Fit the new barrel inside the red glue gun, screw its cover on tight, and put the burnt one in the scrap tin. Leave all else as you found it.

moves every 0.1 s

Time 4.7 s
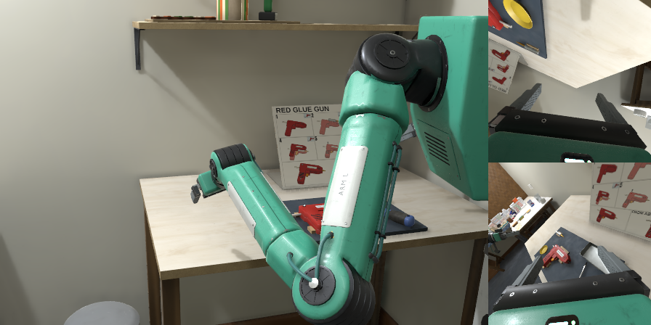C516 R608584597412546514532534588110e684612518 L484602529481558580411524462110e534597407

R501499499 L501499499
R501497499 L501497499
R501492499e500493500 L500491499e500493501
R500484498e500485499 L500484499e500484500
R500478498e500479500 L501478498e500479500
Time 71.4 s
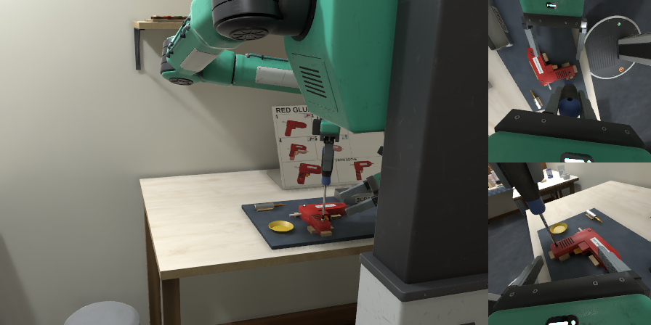C516 R570620556412547506507500600110e612588459 L555591546499600499492499400032e464522535

L500502499500443498500
L500503499500443499500
L500503499500444499500
L500503499500445498500e499521489
L500503499501444498500
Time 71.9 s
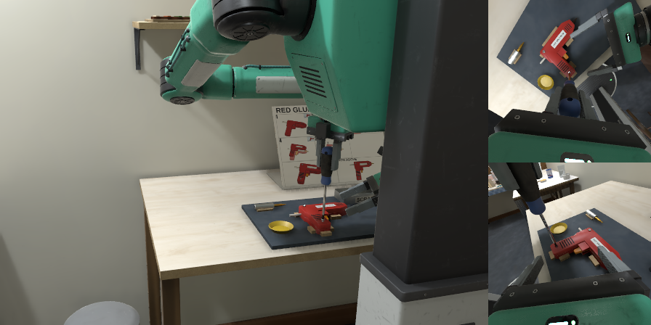C516 R570620556412547506507500600110e612587459 L555591546500600499576500435032e464533530

L500503499501444498500
L500503500500444498500
L500503500500445498500e502524485
L500503499501445498500
L500503499501445498500
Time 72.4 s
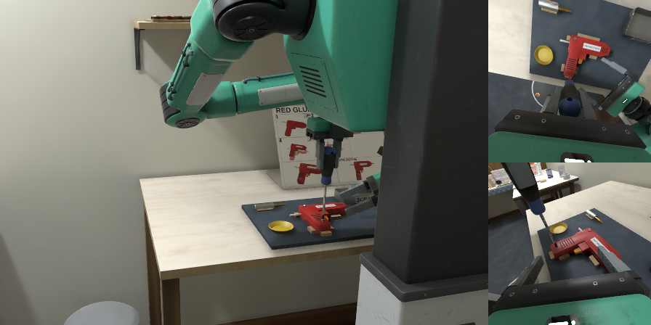C516 R570620556412547506507500600110e612587459 L555591546500600500591500541032e465545523

L500503499501444498500e506526483
L501502500501443499500
L501502500501444499500
L500502500501448498500e509523481
L500502499501454498500
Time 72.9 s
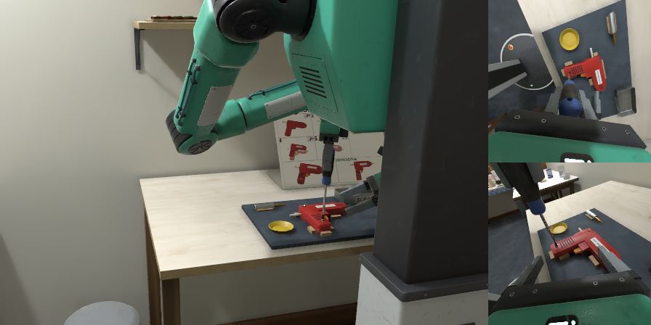C516 R570620556412547506507500600110e612588459 L555591546500600500514500599032e471559514

L500499499501468499500
L500494499501482499500
L500489499500491499500
L500487500500498500500
L499491503500502500500
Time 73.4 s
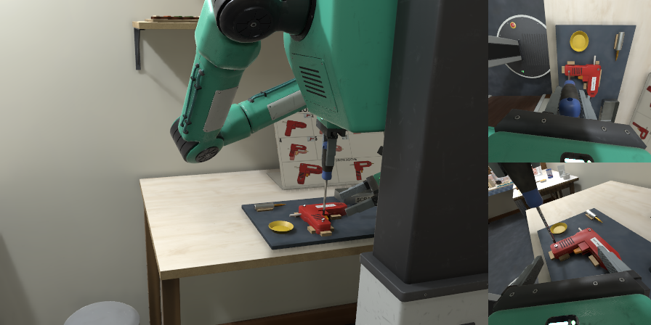C516 R570620556412547506507500600110e612588459 L555588546500600501490499599032e474562512

L497495508500505500500
L494498514500510500500
L493499520500514500500e491484512
L492499524500516500500
L491498525500517501500
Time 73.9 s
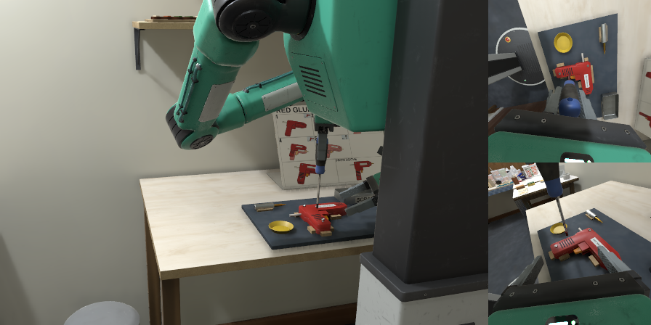C516 R570620556412547506507500600110e612587459 L552587555501600500510500600032e471556516

L491498525500517501500
L491498525501517500500
L491499524501517500500
L492500522500516500500
L494502519500513500500
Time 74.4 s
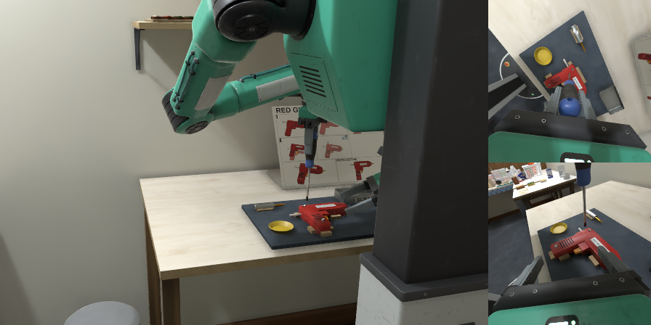C516 R570620556412547506507500600110e612587459 L547587569501600501541499591032e468548522

L496504513500509500500
L498504506
L499504501
hold
hold
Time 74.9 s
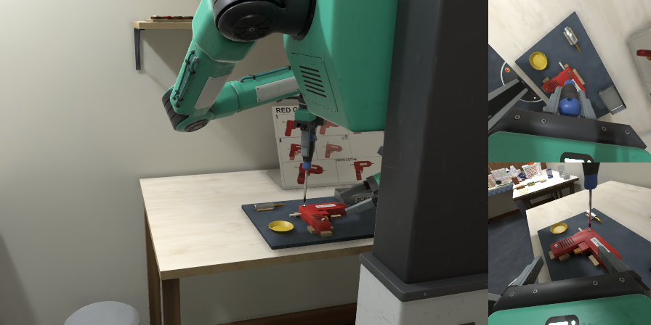C516 R570620556412547506507500600110e612587459 L545590572501600501548499588032e468547523

L500499499500501500500
hold
hold
L500499499500523500500e495489506
L500499499500546501500
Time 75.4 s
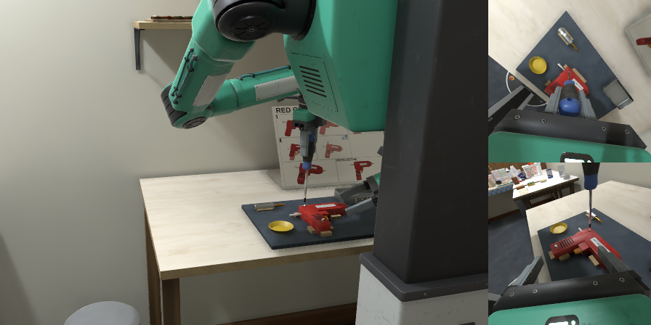C516 R570620556412547506507500600110e612587459 L546590573501600501568499574032e467546524

L500499499500554501500
L500499498499555501500
L499498498499555501500
L499498499499555501500e494480510
L500499499499555501500
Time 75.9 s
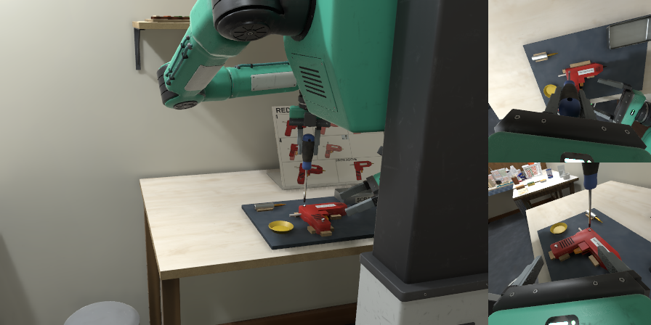C516 R570620556412547506507500600110e612588459 L545590572501600500598499479032e464536529

L500499499499555501500
L500499498499555500500
L500498498500555500500e498482507
L500498498500555501500
L500498499500555501500
